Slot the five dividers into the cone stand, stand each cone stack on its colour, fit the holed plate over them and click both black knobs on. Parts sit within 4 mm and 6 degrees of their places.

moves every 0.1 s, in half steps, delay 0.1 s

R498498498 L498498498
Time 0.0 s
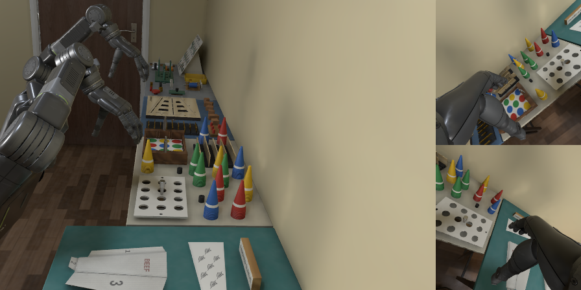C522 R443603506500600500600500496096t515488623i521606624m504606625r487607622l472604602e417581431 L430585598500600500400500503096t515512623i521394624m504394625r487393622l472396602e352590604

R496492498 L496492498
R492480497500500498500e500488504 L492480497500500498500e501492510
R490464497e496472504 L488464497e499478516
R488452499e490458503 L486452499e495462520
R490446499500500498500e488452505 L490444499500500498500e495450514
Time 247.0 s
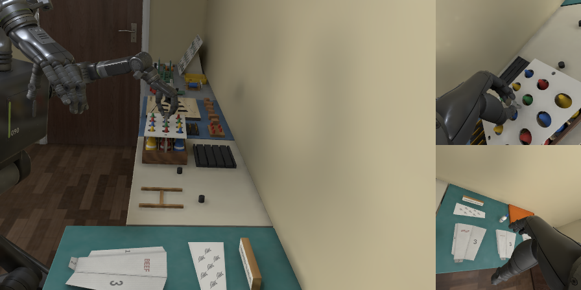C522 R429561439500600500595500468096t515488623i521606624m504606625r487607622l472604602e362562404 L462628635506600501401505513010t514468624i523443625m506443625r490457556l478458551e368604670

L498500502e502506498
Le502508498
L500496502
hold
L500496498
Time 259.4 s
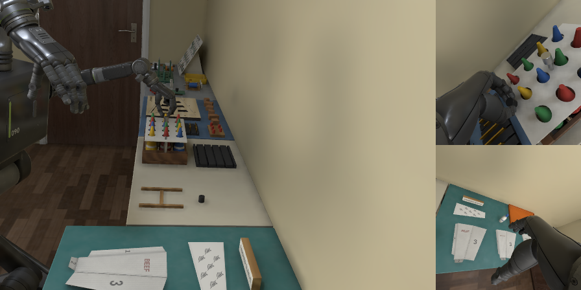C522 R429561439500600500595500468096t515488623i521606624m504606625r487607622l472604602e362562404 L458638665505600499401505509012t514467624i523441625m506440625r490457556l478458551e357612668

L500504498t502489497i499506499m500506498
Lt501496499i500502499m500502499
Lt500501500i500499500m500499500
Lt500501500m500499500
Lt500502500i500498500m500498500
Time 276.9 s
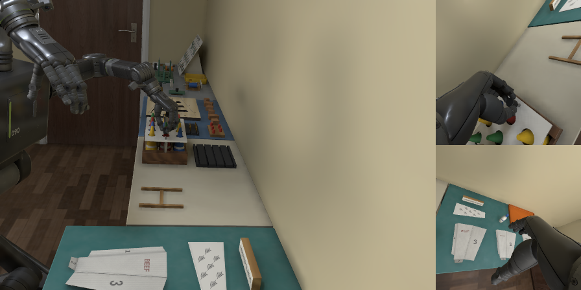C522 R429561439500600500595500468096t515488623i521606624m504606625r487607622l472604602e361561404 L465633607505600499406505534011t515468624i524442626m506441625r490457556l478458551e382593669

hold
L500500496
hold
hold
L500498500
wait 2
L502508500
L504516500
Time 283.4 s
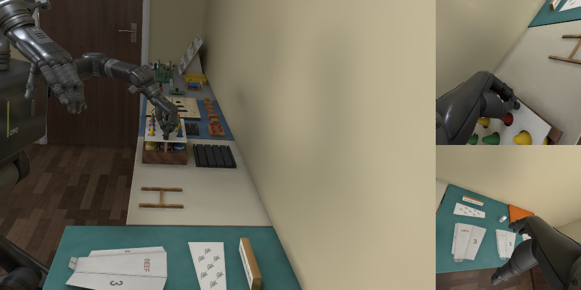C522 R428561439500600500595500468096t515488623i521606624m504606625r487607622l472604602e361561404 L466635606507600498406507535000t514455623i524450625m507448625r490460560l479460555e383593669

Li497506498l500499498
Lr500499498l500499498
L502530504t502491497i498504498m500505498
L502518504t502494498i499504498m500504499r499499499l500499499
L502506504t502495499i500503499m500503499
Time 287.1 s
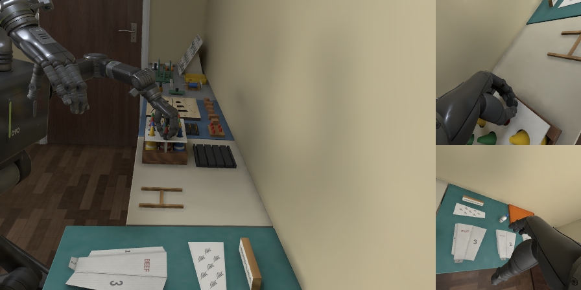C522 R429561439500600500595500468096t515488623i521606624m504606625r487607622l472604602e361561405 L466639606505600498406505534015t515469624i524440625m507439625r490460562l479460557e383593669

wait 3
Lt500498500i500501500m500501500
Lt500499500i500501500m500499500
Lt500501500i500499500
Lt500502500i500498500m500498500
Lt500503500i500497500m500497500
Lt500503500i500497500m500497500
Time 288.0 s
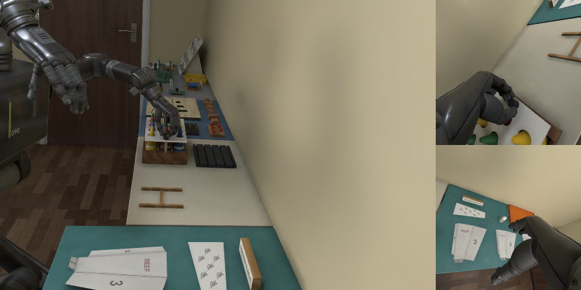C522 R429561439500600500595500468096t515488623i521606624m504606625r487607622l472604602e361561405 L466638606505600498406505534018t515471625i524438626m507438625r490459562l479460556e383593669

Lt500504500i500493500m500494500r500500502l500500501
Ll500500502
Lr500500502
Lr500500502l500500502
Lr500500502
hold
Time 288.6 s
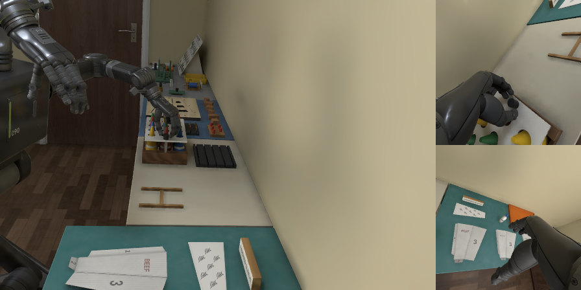C522 R429561439500600500595500468096t515488623i521606624m504606625r487607622l472604602e361561405 L466638606505600498406505534029t515476625i524431626m507431625r490460565l479461559e383593669

L498488498
L498470498
L498448500
L500430502
L493418510t500504499i500496499m500495500
L487414519t500509499i500490499m500490500
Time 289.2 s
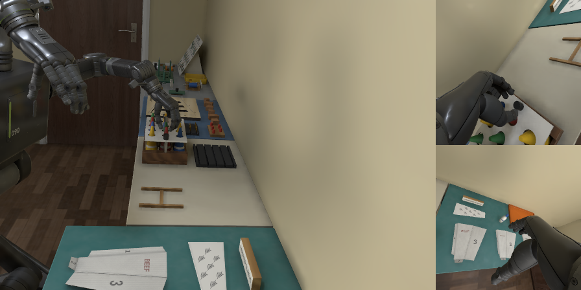C522 R429561439500600500595500468096t515488623i521606624m504606625r487607622l472604602e361561405 L466627607505600498406505534030t515476625i524431626m507431625r490460566l479461559e383592669

L478418532t500509500i500490500m500490500
L473424542
L473438540
L478452530
L487470519
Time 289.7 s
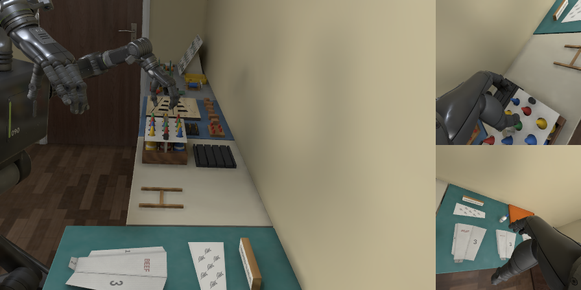C522 R429561439500600500595500468096t515488623i521606624m504606625r487607622l472604602e361561405 L460609615505600498406505534050t514485625i524421626m507421625r490460566l479461559e379594669

L495486510
hold
hold
hold
hold
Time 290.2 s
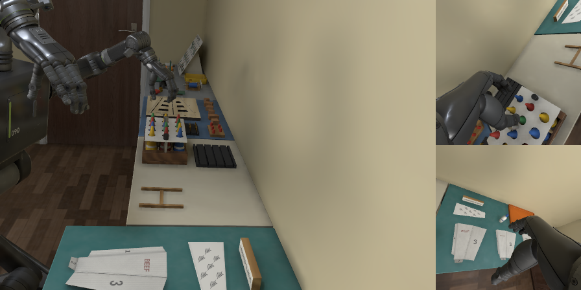C522 R429561439500600500595500468096t515488623i521606624m504606625r487607622l472604602e361561404 L459606617505600498406505535050t514485625i524421626m507421625r490460566l479461559e379594669

hold
hold
hold
hold
hold
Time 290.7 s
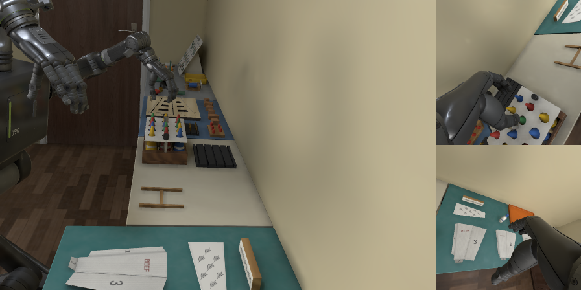C522 R429561439500600500595500468096t515488623i521606624m504606625r487607622l472604602e361561405 L459606617505600498406505534050t514485625i524421626m507421625r490460566l479461559e379594669

done
